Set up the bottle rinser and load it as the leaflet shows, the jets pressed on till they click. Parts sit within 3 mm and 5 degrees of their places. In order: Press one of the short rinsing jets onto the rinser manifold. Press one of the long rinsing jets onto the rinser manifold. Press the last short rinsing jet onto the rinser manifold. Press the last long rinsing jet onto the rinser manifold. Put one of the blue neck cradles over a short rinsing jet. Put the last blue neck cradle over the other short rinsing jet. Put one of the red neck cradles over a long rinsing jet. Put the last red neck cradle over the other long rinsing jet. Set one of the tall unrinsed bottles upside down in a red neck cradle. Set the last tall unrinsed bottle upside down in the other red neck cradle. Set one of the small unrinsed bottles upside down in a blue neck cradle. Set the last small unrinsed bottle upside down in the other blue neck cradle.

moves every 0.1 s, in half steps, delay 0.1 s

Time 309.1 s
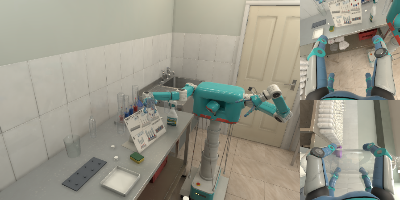C523 R499658588511501401429430491081t500451623i548500623m500545623r456500623e566657651 L659649574431567528505466594126t500573623i573500623m500427623r427500623e739666584

R501454503m503489499
R501448503m503489499r511500499
R501456503m503489499
Rm503489499
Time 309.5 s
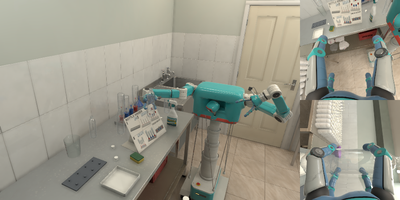C523 R499649588511501401429430491081t500451623i548500623m500545623r456500623e565653652 L659649574431567528505466594126t500573623i573500623m500427623r427500623e739666584

R502492501m503489499
Rm503489499
Rm503489499
Rm503489499
Rm503489499 B501500500
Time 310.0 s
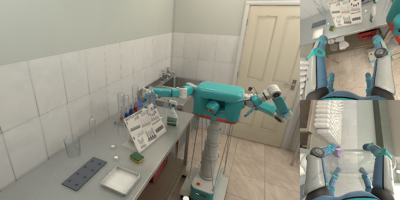C523 R499648588511501401429430491081t500451623i548500623m500545623r456500623e565652652 L659649574431567528505466594126t500573623i573500623m500427623r427500623e739666584

Rm503489499 B510500500
Rm503489499 B525500500
Rm503489499 B538500502
R494506489m503489499 B543501505
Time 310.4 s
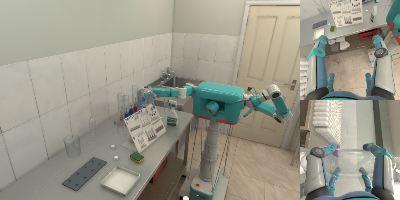C523 R495647584510501401429430493081t500451623i548500623m500545623r456500623e563652649 L655648569431567528505466594126t500573623i573500623m500427623r427500623e735666579

Rm503489499 B539501505
Ri486500499m503489499 B528501505
Rm503489499
Rm503489499
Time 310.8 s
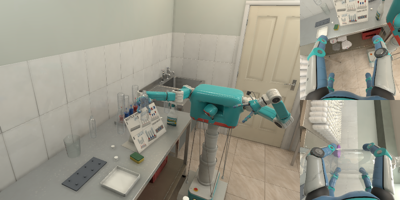C523 R488648569511501401429430491081t500451623i548500623m500545623r456500623e555652634 L648649554431567528505465594126t500573623i573500623m500427623r427500623e728666566

Rm503489499
Rm503489499
Rm503489499
Rm503489499
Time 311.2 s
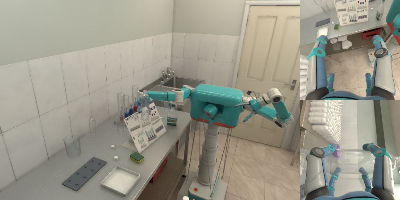C523 R489648569511501401429430491080t500451623i548500623m500545623r456500623e555652633 L649649555431567528504465594126t500573623i573500623m500427623r427500623e729666565

Rm503489499
Rm503489499
Rm503489499
Rm503489499
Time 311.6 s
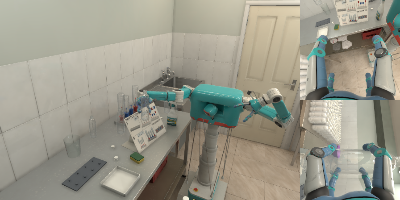C523 R489648569511501401429430491080t500451623i548500623m500545623r456500623e555652633 L649649555431567528504466594126t500573623i573500623m500427623r427500623e729666565

R500490504m503489499 B500500500
R500470511m503489499
R497450523m503489499
R493434547m503489499
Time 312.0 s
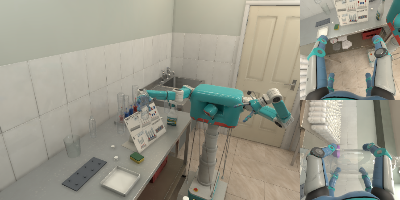C523 R489645569511501401429430491080t500451623i548500623m500545623r456500623e555651634 L649649555431567528504466594126t500573623i573500623m500427623r427500623e729666565

R487426571499502497500m503489499
R482430588496504489500m503489499e494452519
R482442592493506482500m503489499e498452519
R483452591489510476500m503489499
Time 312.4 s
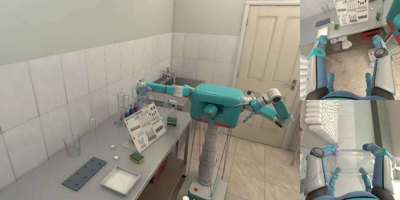C523 R486632582510499400427432494080t500451623i548500623m500545623r456500623e554642637 L649649555431567528504466594126t500573623i573500623m500427623r427500623e729666565

R486462583488512471500m503489499
R487468575488514467500m503489499
R487472571486514466500m503489499
R489476567484512467500m503489499
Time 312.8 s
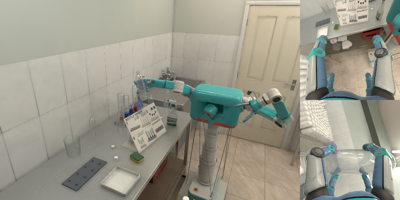C523 R483623602498488401413452508080t500451623i548500623m500545623r456500623e555634640 L649649555431567528504466594126t500573623i573500623m500427623r427500623e729666565

R489480565484512467500m503489499e508464517
R488482562484510467500m503489499e509464519
R489482561483510469500m503489499e507466518
R489482561483510469500m503489499
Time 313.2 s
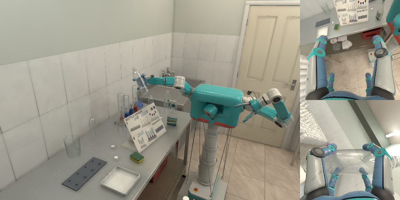C523 R480619616485477404405476520080t500451623i548500623m500545623r456500623e557627643 L649649555431567528504466594126t500573623i573500623m500427623r427500623e729666565

R489484561483510469500m503489499
R489486561481510468500m504489499
R488486562481510468500m504489499
R490488563481510468500m504489499
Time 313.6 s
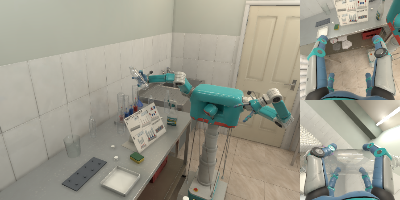C523 R478617627473470408404499528080t500451623i548500623m500545623r456500623e558620647 L649649555431567528504466594126t500573623i573500623m500427623r427500623e729666565

R491488561480510470500m504489499
R489490561479510469500m504489499e506466531
R489490561479508469500m504489499e507464534
R489492561478508471500m504489499e505468533
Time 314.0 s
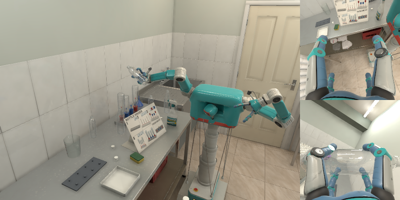C523 R475615642457463417411529534080t500451623i548500623m500545623r456500623e560613652 L649649555431567528504466594126t500573623i573500623m500427623r427500623e729666565

R489492561478510471500m504489499
R489494561478510471500m504489499
R491494561477508473500m504489499
R490494563475510472500m504489499
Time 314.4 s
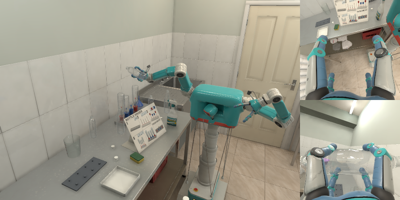C523 R473614654443461427422553532080t500451623i548500623m500545623r456500623e561607659 L649649555431567528504466594126t500573623i573500623m500427623r427500623e729666565

R489496561475510472500m504489499
R490498559474510474500m504489499
R489500561474510474500m504489499
R488500562474512474500m504489499e510474537
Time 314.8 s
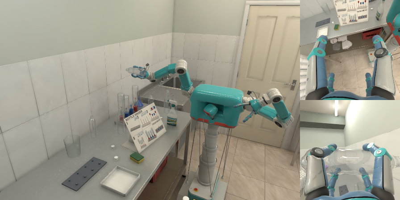C523 R470614667431460440437573525080t500451623i548500623m500545623r456500623e563602666 L649649555431567528504466594126t500573623i573500623m500427623r427500623e729666565

R492500553476510479500m504489499
R497498532486506487500m504489499
R498498510m504489499
Rm504489499
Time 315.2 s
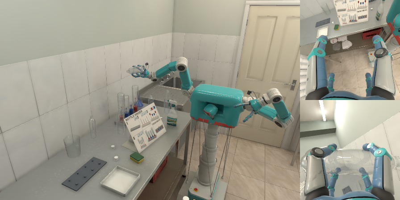C523 R469615677422462450448584518080t500451623i548500623m500545623r456500623e565597672 L649649555431567528504466594126t500573623i573500623m500427623r427500623e729666565

Rm504489499
R501498509496502498500m504489499
R495500531487506490500m504489499
R492504549477510482500m504489499e503496508
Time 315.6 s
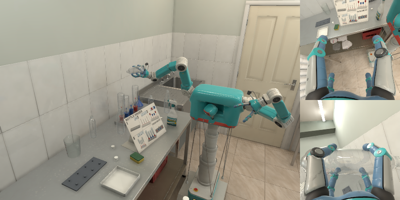C523 R468615677422462450448584517080t500451623i548500623m500545623r456500623e565597672 L649649555431567528504466594126t500573623i573500623m500427623r427500623e729666565

R490506559473512477500m504489499e504500502
R489506556471512477500m504489499e504498502
R489506556470512478500m504489499e501502494
R491508557471514481500m504489499e501500498
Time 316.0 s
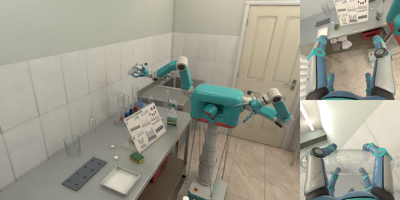C523 R466617688413466464463593504080t500451623i548500623m500545623r456500623e565596674 L649649555431567528504466594126t500573623i573500623m500427623r427500623e729666565

R490512554471516481500m504489499e503496508
R490512554469516480500m504489499e500500500
R489514556470516483500m504489499r510500499e496504494
R490516554470516485500m504489499e496500505
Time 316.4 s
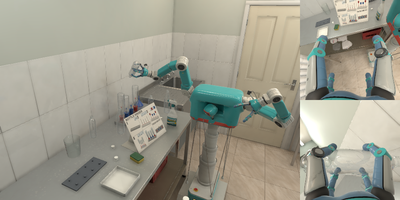C523 R464620702405474484477596484080t500451623i548500623m500545623r456500623e566596674 L649649555431567528504466594126t500573623i573500623m500427623r427500623e729666565

R490518554470518485500m504489499
R489518556470518485500m504489499
R489522556469518487500m504489499e486506498
R487526555468518488500m504489499e480510491
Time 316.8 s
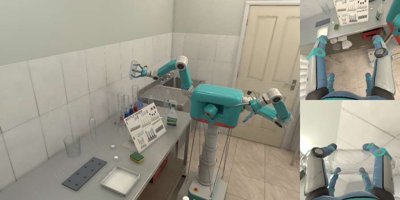C523 R462625714402483502483592465080t500451623i548500623m500545623r456500623e565595676 L649649555431567528504466594126t500573623i573500623m500427623r427500623e729666565

R487528555470520489500m504489499
R487532560470522489500m504489499
R488538562469522491500m504489499
R487548566469520491500m504489499
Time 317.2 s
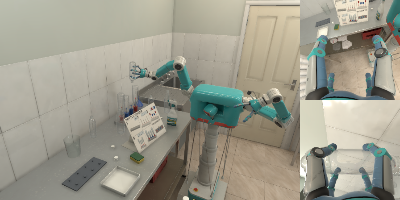C523 R459632726402492520483583448080t500451623i548500623m500545623r456500623e560597677 L649649555431567528504466594126t500573623i573500623m500427623r427500623e729666565

R483562569471520492500m504489499
R484572572476518496500m504489499
R486584568484512497500m504489499
R487590562492506499500m504489499
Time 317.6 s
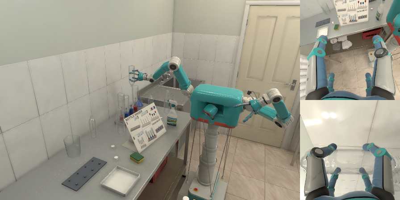C523 R457647741406501534478573435080t500451623i548500623m500545623r456500623e551599684 L649649555431567528504466594126t500573623i573500623m500427623r427500623e729666565

R490596554496502498500m504489499
R492600544m504489499
R494604534m504489499e428556556
R494606528m504488499e435558566
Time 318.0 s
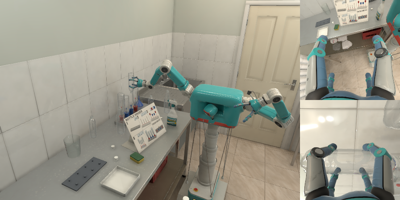C523 R455668752406503535477571434080t500451623i548500623m500545623r456500623e534608694 L649649555431567528504466594126t500573623i573500623m500427623r427500623e729666565

R498602521m504488499e446558570
R499596513m504489499
R499574506m504489499
R501548503m504488499
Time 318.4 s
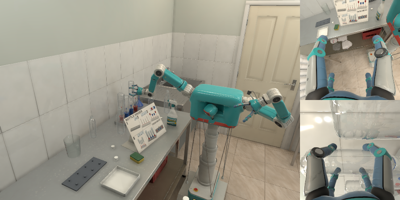C523 R454689755406503535477571434080t500451623i548500623m500545623r456500623e522620708 L649649555431567528504466594126t500573623i573500623m500427623r427500623e729666565

R502522501m504488499
Rm504488499
Rm504488499
Rm504488499
R497502501m504488499
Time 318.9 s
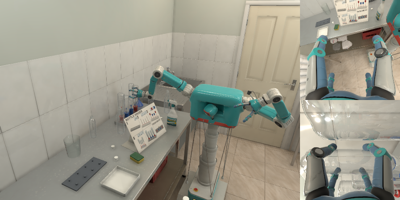C523 R454694755406503535478571434080t500451623i548500623m500545623r456500623e519625712 L649649555431567528504466594126t500573623i573500623m500427623r427500623e729666565

R491516505m504488499
R489532506m504488499
R491550505m504488499
R498558504m504488499
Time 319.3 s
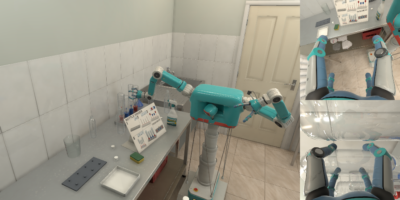C523 R453698756406503535478571434080t500451623i548500623m500545623r456500623e518628715 L649649555431567528504466594126t500573623i573500623m500427623r427500623e729666565

R501558503m504488499e494544565
R502550501m504488499e501540568
R502540501m504488499e503536558
R501532503m504488499e504532545
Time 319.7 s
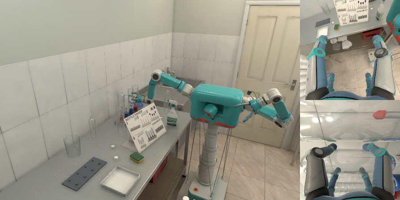C523 R452710756406503534478571433080t500451623i548500623m500545623r456500623e517637727 L649649555431567528504466594126t500573623i573500623m500427623r427500623e729666565

R499524502m504488499e505526535
R500522500m504488499e503524528
R500516500m504488499
R502514501m504488499
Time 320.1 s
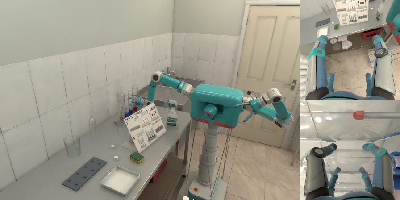C523 R452716755406503534478571433080t500451623i548500623m500545623r456500623e517643735 L649649555431567528504466594126t500573623i573500623m500427623r427500623e729666565

R502512501m504488499
R500508500m504488499
R499504502m504488499
Rm504488499
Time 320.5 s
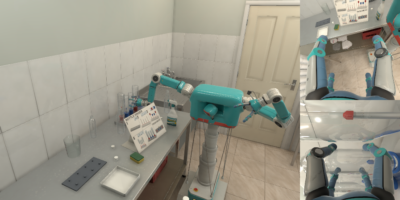C523 R452720755406503534479571433080t500451623i548500623m500545623r456500623e518646737 L649649555431567528504466594126t500573623i573500623m500427623r427500623e729666565

R502498501m504488499
Rm504488499
Rt500505500i491500500m503492500r507500500
Rt500501500i498500500m501498500r502500500
Rt500499500i501500500m500501500r499500500
Rt500497500i502500500m500502500r498500500
Rt500497500i503500500m500503500r497500500
